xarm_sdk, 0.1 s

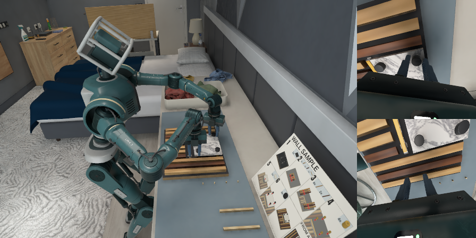R 429 -213 122, 0 0 -100, 100 -3 0, 33. L 557 -1 78, 0 0 -100, 90 -44 0, 32. Base. Camera 358 -1075 858, 0 85 -53, 100 -4 -5
right.set_servo_cartesian([428.7, -213.0, 122.2, -179.9, -0.2, 88.5])
right.set_gripper_position(259)
left.set_servo_cartesian([556.9, -1.0, 77.8, 179.8, 0.1, 64.2])
left.set_gripper_position(247)
base.move(0.0, 0.0, 0.0)

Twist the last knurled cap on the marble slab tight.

left.set_servo_cartesian([557.0, -1.0, 77.9, 179.8, 0.1, 94.8])
base.move(0.0, -0.2, 0.0)
